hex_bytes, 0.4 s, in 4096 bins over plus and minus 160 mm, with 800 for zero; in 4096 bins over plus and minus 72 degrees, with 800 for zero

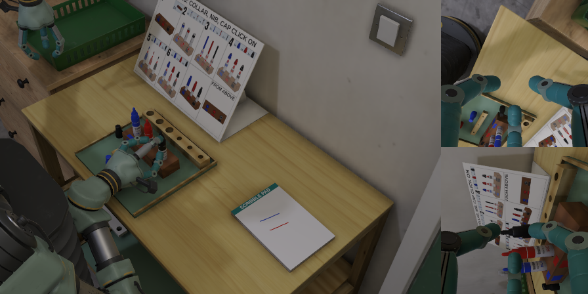R -157 940 904, 55 12 83, -47 86 19, 39, tips 0 -28 146, 24 14 146, -24 14 146. L -460 846 1163, 0 100 0, -19 0 98, 40, tips 0 28 147, 24 -14 146, -24 -14 147. Base. Camera 1065, 0 72 69, 100 -1 0

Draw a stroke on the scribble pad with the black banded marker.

8878DB926800800800B8B800800800800800800800800800800800800800800800B8B800800800800800800800800800800800800
